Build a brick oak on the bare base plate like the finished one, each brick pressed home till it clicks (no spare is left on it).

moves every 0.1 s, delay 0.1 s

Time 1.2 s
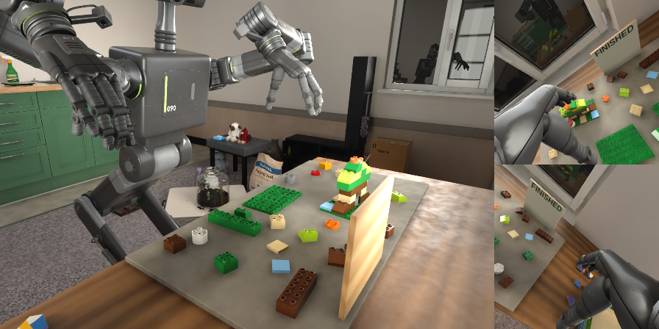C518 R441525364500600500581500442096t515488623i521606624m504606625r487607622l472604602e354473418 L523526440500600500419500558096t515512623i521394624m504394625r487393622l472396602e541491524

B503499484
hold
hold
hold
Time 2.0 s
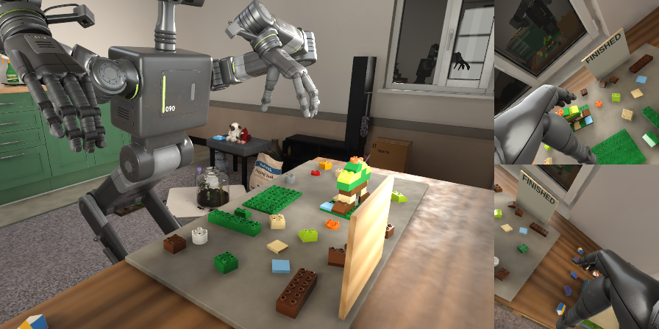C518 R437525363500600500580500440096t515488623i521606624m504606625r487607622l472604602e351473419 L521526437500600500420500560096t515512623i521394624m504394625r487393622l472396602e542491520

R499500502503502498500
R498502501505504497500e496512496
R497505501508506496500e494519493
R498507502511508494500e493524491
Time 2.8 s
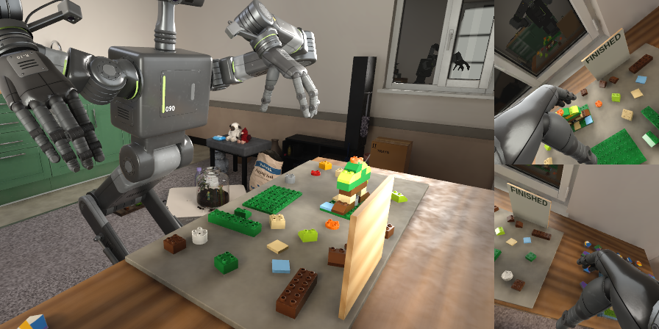C518 R438530366517595528567510427096t515488623i521606624m504606625r487607622l472604602e348489413 L521526437500600500420500560096t515512623i521394624m504394625r487393622l472396602e542491520

R517513511523509494500e509541479
R523511515525508495500e516541476
R529509518525506497500e521540475
R535506521525505500500 L500499502
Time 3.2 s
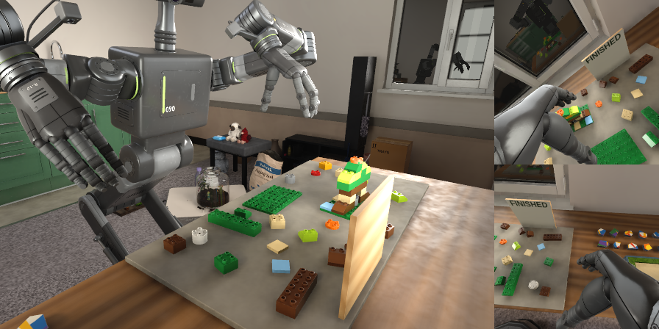C518 R447535372528579555560531426096t515488623i521606624m504606625r487607622l472604602e353506404 L521526437500600500420500560096t515512623i521394624m504394625r487393622l472396602e542491520

R541502524525503503500e539533471
R545499527523501506500e547526472
R548496529519500510500e555517473
R550496528514500514500e559508476
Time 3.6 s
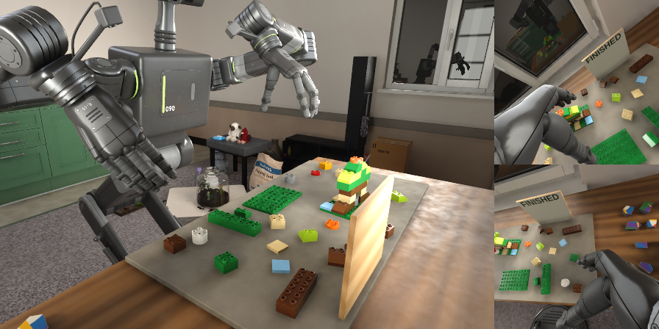C518 R464535382524559577555557439096t515488623i521606624m504606625r487607622l472604602e371516393 L522526437500600500420500560096t515512623i521394624m504394625r487393622l472396602e542491520

R552499525507501516500e562500480
R554504521500503518500e566490484
R553508516493505519500e564482490
R550511509487506519500e561477496
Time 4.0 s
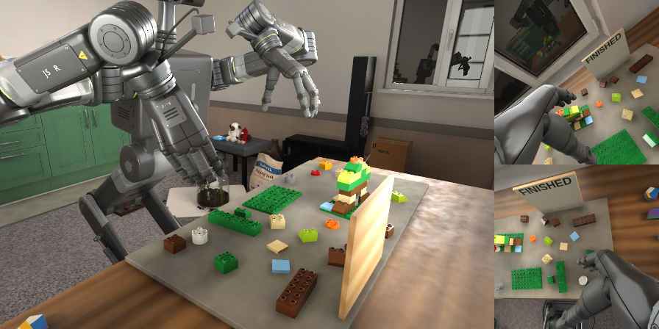C518 R485537390512561578536571439096t515488623i521606624m504606625r487607622l472604602e397513386 L522526437500600500420500560096t515512623i521394624m504394625r487393622l472396602e542491520

R545510502481508517500e557473501
R540508497477509514500e551470506
R535503493475509512500e547471509
R530495489474508509500e541470512
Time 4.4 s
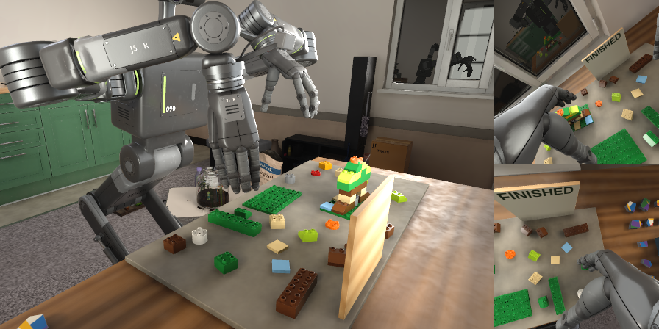C518 R502541388504583556514555418096t515488623i521606624m504606625r487607622l472604602e418501388 L522525437500600500420500560096t515512623i521394624m504394625r487393622l472396602e542490520

R525492487474508508500e537469515
R522484486475508505500e531470516
R517481487477507503500e526472515
R514481487479506502500e522478515
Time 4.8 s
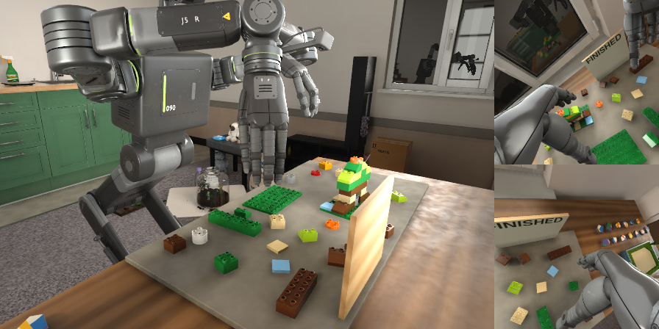C518 R511537381500597525500525403096t515488623i521606624m504606625r487607622l472604602e431490394 L521526437500600500420500560096t515512623i521394624m504394625r487393622l472396602e542491520

R512479488481505501500e519481514
R509482491484505501500e515484513
R505486495489504500500e510489509
R503489497493502500500e506493506
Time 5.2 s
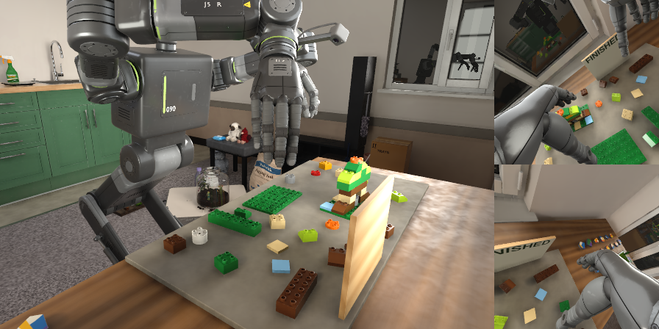C518 R515530376500600503494503400096t515488623i521606624m504606625r487607622l472604602e437483399 L522526437500600500420500560096t515512623i521394624m504394625r487393622l472396602e542491520

hold
hold
hold
hold
hold
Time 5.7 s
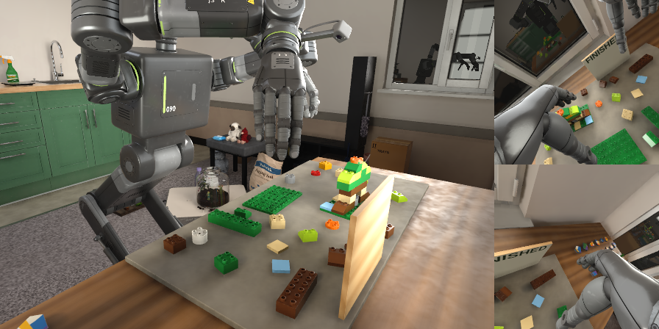C518 R515529375500600500493500400096t515488623i521606624m504606625r487607622l472604602e437482399 L521526437500600500420500560096t515512623i521394624m504394625r487393622l472396602e542491520

hold
R500498503
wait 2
R499498502
hold
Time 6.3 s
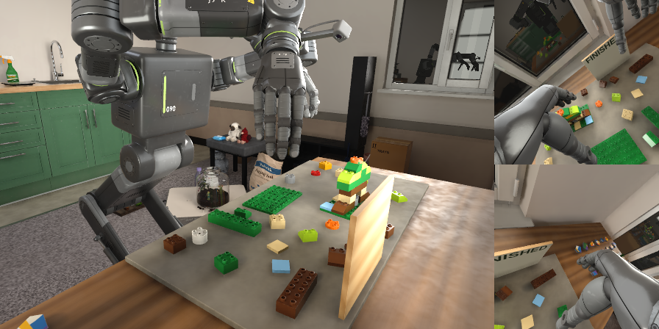C518 R515529375500600500493500400096t515488623i521606624m504606625r487607622l472604602e437482399 L522526437500600500420500560096t515512623i521394624m504394625r487393622l472396602e542491520

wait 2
Li499500500m500508500r500502501
Li497500500m500530494r500525500l501510505
Li495500500m501553474r501555484l504540505
Li495500500m502551453r502560458l507562484
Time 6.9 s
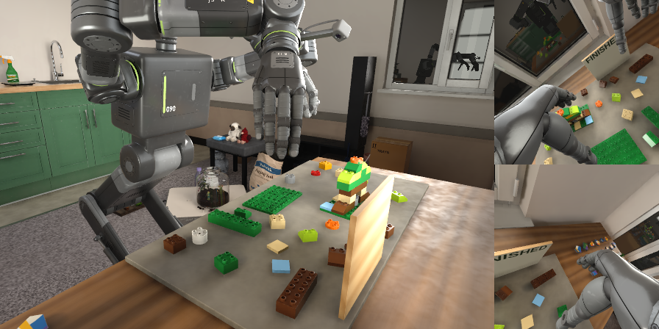C518 R515529375500600500493500400096t515488623i521606624m504606625r487607622l472604602e437482399 L522526437500600500420500560093t515512623i519394624m504415623r487409623l472401605e542491520

Lm502530457r502538446l506552457
Lr501513462l503525456
Lr501501484l500503473
Lm500501498r501500496l500500493
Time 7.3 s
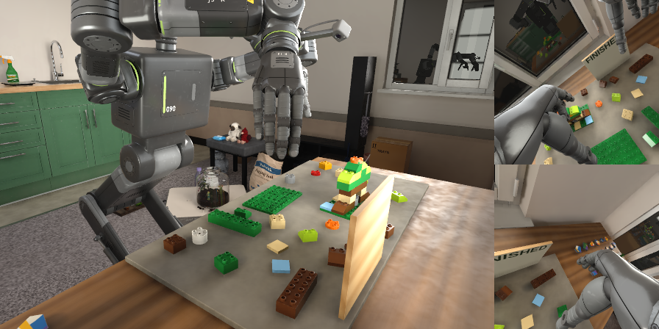C518 R515529375500600500493500400096t515488623i521606624m504606625r487607622l472604602e437482399 L521526437500600500420500560072t515512623i515395624m506456576r490460569l479462566e542491520

Ll501500498
Ri499500500m500495500r500499500 Lr500500499l501500498
Ri497500500m500471496r500482501l500495503
Ri495500500m501446477r501452490l503467506
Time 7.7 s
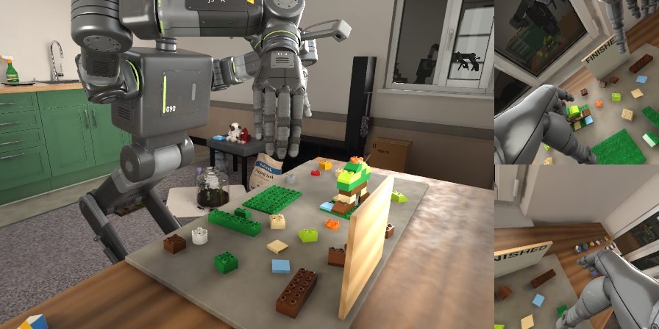C518 R515529375500600500493500400096t515488623i520606624m504597625r487602622l472603603e437482399 L521526437500600500420500560072t515512623i515395624m506457575r490460566l479462561e542491520

Ri495500500m502447460r502437461l507440489
Rm502468455r502456449l507442460
Rr501482459l502470454
Rr501498483l500494469
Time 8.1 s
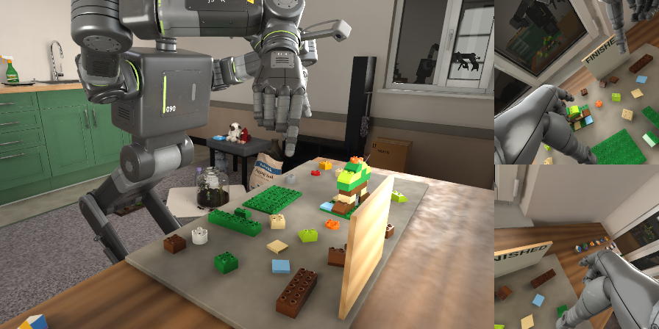C518 R515529375500600500493500400072t515488623i515605624m506544578r489540574l478537572e437482399 L521526437500600500420500560072t515512623i515395624m506457575r490460566l479462560e542491520

Rl501502489
Rm500500499r500500496l501501496
hold
Rr500500498l500500499
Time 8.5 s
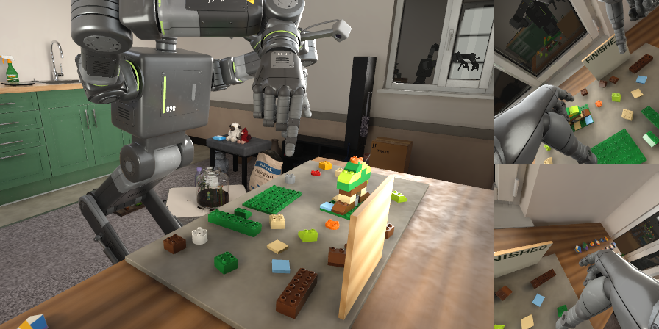C518 R515529375500600500493500400072t515488623i515605624m506544575r490540567l479539560e437482399 L521526437500600500420500560072t515512623i515395624m506457575r490460566l479462560e542491520

Rr500500499
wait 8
L499504496t500496501i500510502
L498510489499501501500t500490501i500516501
L497520478498502502500t500489501i500516497
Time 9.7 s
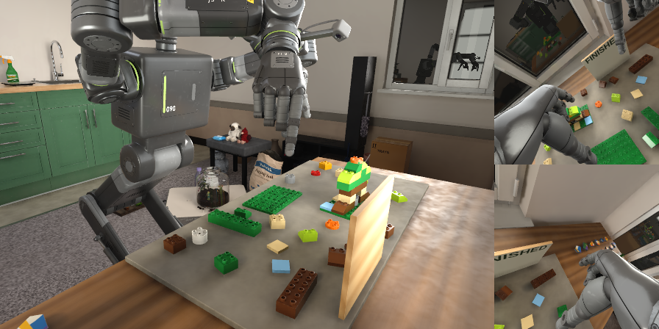C518 R515529376500600500493500400072t515488623i515605624m506544575r490540567l478539559e437482399 L521528435499600500421500561063t515508624i515404625m506457575r490460566l479462560e541492518

L496528470497503502500t500489500i500512491
L495538463496505503500t500490495i501511483
L494543458495506503500t500488488i501510486
L494544456494506504500t500488483i500503492e488530477
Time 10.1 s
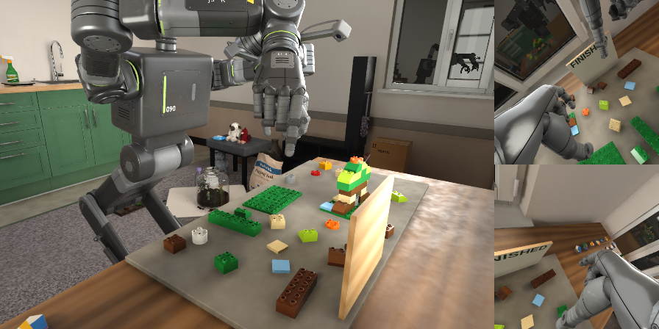C518 R515529375500600500493500400072t515488623i515605624m506544575r490540567l478539559e437482399 L519542420495600496424499565038t516492620i516422610m506457575r490460566l479462560e538502510

L493544454493506504500t500490487i500502498e485529476
L494543453493506505500t500495498i501505499m500500499r500500499l500499499e481530475
L494544455494506505500t500500499i500502500m500500499r500500499
L495547461495505504500t500499499i500501500
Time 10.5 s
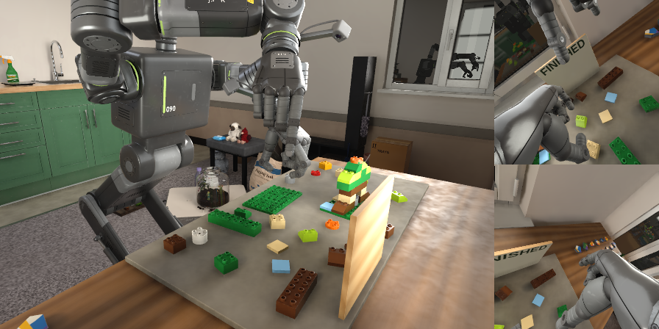C518 R515529375500600500493500400072t515488623i515605624m506544575r490540567l478539559e437481399 L516560401488599489430499572027t516484610i517426607m506457574r490460566l479461560e531514500

L496551471496504503500t500494497i500504499m500500498r500500498l500500498
L498546483496503502500t501498498i500499500m500500501r500500501l500501500
L499537492497502501500t500498499i500501500m500500501r500500501l500501500
L500523498t500502500i499497501l500500501e495512497
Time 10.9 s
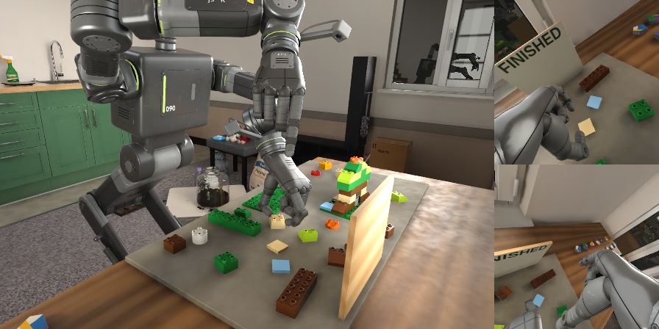C518 R515529375500600500493500400072t515488623i515605624m506544575r490540567l478539559e437482399 L515579392484598486434499575024t516481607i516426607m506457574r490460566l479461559e524526495

L500513500i500498500
L500505500
L500502501
hold
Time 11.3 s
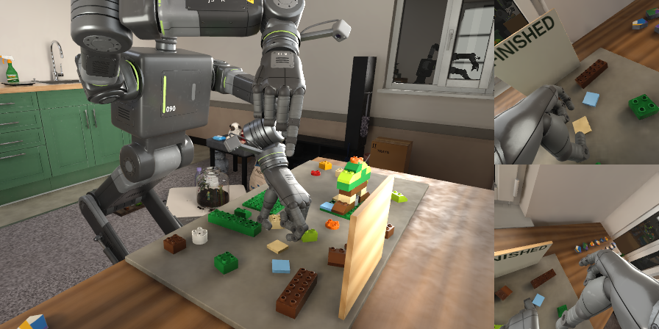C518 R515529375500600500493500400072t515488623i515605624m506544575r490540567l478539559e437482399 L515583391484598486434500575027t516482607i516424607m506457574r490460566l478461559e523527495

L500500502
hold
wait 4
L500497502
hold
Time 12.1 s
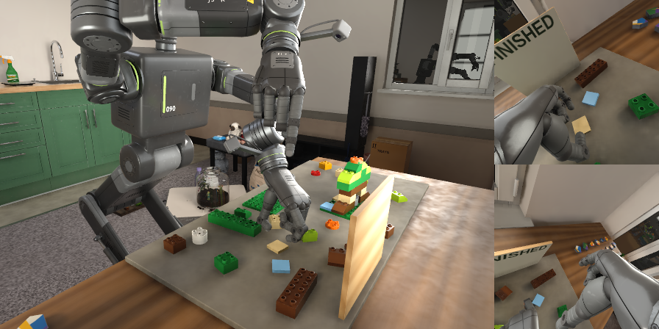C518 R515529375500600500493500400072t515488623i515605624m506544575r490540567l478539559e437482399 L515583391484598486434500575027t516482607i516424607m506457574r490460566l478461559e523527495

L500497502
hold
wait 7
L499503502
L499508502
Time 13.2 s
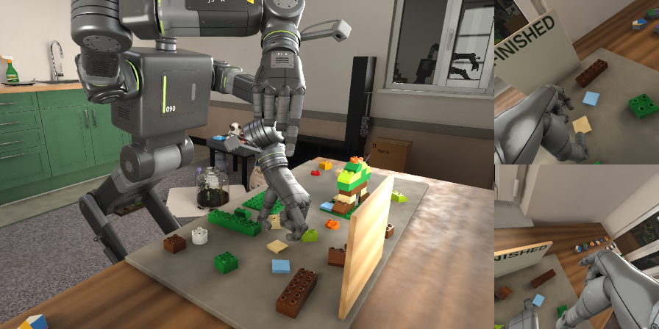C518 R515529375500600500493500400072t515488623i515605624m506544575r490540567l478539559e437482399 L515583392484598486434500575027t516482607i516424607m506457574r490460566l478461559e524527495

L499513502
L500514501
L499512501
L500509502
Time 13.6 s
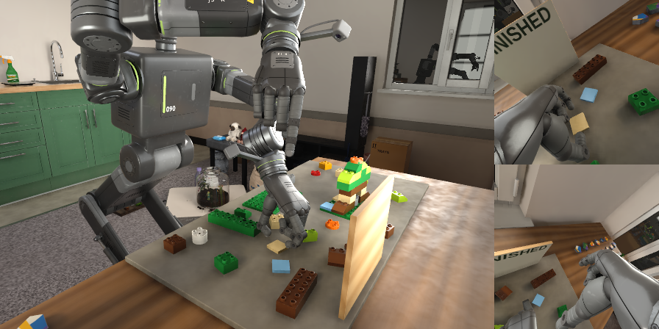C518 R515529375500600500493500400072t515488623i515605624m506544575r490540567l478539559e437482399 L515588392484598486434500575027t516482607i516424607m506457574r490460566l478461559e522531495

L500505502
L500504502
L500502501
hold
